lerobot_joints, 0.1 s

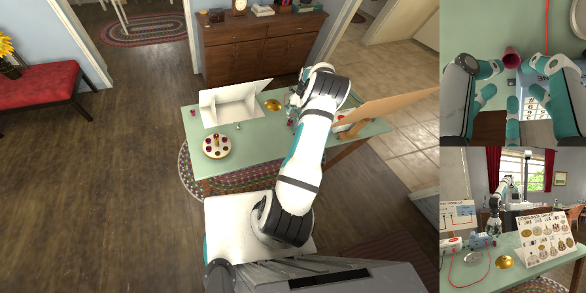R joints 28 58 64 -8 62 112, 639 -348 101, -10 -9 -99, -72 -69 14, 47, tips 0 -31 147, 30 -10 147, 19 25 147, -19 25 147, -30 -9 147. Torso joints 685. Base. Camera 12 176 837, 52 -6 -85, -12 -99 0
{"j1.pos": 28.3, "j2.pos": 57.5, "j3.pos": 63.7, "j4.pos": -8.3, "j5.pos": 61.7, "j6.pos": 112.0, "grip.pos": 30, "thumb_x.pos": 0.0, "thumb_y.pos": -31.2, "thumb_z.pos": 147.1, "index_x.pos": 30.2, "index_y.pos": -9.8, "index_z.pos": 146.6, "middle_x.pos": 18.5, "middle_y.pos": 25.3, "middle_z.pos": 146.6, "ring_x.pos": -18.9, "ring_y.pos": 25.5, "ring_z.pos": 146.9, "little_x.pos": -29.5, "little_y.pos": -9.5, "little_z.pos": 146.9, "t1.pos": 685.1, "forward.pos": 0.0, "left.pos": 0.0, "turn_left.pos": 0.0}

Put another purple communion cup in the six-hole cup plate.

{"j1.pos": 28.6, "j2.pos": 58.8, "j3.pos": 62.3, "j4.pos": -8.4, "j5.pos": 62.5, "j6.pos": 111.9, "grip.pos": 30, "thumb_x.pos": 0.0, "thumb_y.pos": -31.2, "thumb_z.pos": 147.1, "index_x.pos": 30.2, "index_y.pos": -9.9, "index_z.pos": 146.6, "middle_x.pos": 18.6, "middle_y.pos": 25.3, "middle_z.pos": 146.5, "ring_x.pos": -19.0, "ring_y.pos": 25.5, "ring_z.pos": 146.9, "little_x.pos": -29.6, "little_y.pos": -9.6, "little_z.pos": 146.9, "t1.pos": 685.1, "forward.pos": 0.0, "left.pos": 0.1, "turn_left.pos": 0.0}
